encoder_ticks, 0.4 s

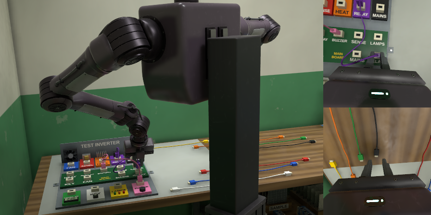R joints 50 95 -100 105 -40 -9 -139, 247 -486 904, 0 -1 -100, -81 58 0, 30. L joints 61 16 -111 98 -33 -49 113, 379 -72 901, 39 -27 -88, -58 -81 -1, 17. Torso joints 904. Base. Camera -612 840 1442, 66 -71 -23, -74 -67 -5
2612,3129,912,3246,1591,1946,472,30,2738,2236,787,3165,1669,1493,3339,17,904,0,0,2048

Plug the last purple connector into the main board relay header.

2612,3125,913,3240,1589,1949,472,30,2732,2228,770,3141,1706,1503,3318,0,904,0,0,2048
